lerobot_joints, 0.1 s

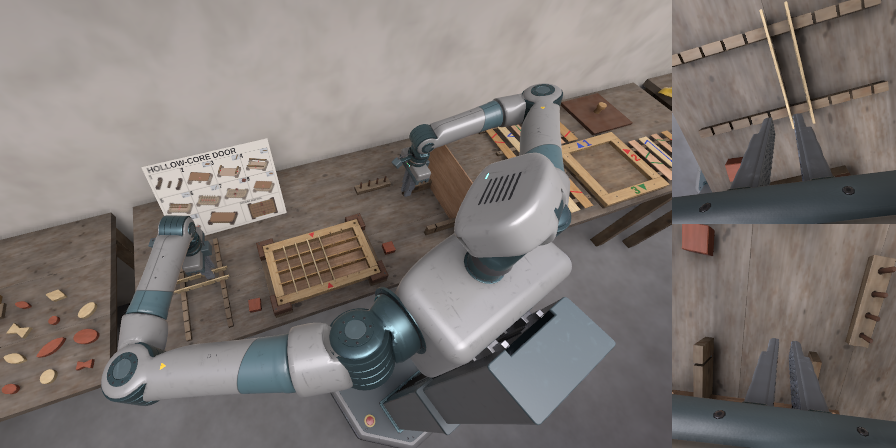R joints 90 59 -108 127 78 -75 -5, 463 -298 942, 0 0 -100, 97 -26 0, 14. L joints 65 62 -72 99 78 -87 103, 575 434 932, -1 0 -100, 93 -38 -1, 24. Torso joints 787. Base. Camera 15 349 1904, 42 -31 -85, -57 -82 2
{"right_j1.pos": 90.0, "right_j2.pos": 59.2, "right_j3.pos": -108.2, "right_j4.pos": 127.5, "right_j5.pos": 78.4, "right_j6.pos": -75.5, "right_j7.pos": -5.3, "right_grip.pos": 11, "left_j1.pos": 65.1, "left_j2.pos": 62.1, "left_j3.pos": -72.3, "left_j4.pos": 99.2, "left_j5.pos": 78.3, "left_j6.pos": -87.4, "left_j7.pos": 103.5, "left_grip.pos": 19, "t1.pos": 787.2, "forward.pos": 0.0, "left.pos": 0.0, "turn_left.pos": 0.0}

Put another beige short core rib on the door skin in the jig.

{"right_j1.pos": 90.0, "right_j2.pos": 59.3, "right_j3.pos": -108.2, "right_j4.pos": 127.5, "right_j5.pos": 78.4, "right_j6.pos": -75.5, "right_j7.pos": -5.4, "right_grip.pos": 11, "left_j1.pos": 64.0, "left_j2.pos": 62.2, "left_j3.pos": -71.9, "left_j4.pos": 94.0, "left_j5.pos": 77.6, "left_j6.pos": -85.9, "left_j7.pos": 105.3, "left_grip.pos": 19, "t1.pos": 787.2, "forward.pos": 0.1, "left.pos": 0.0, "turn_left.pos": 0.0}
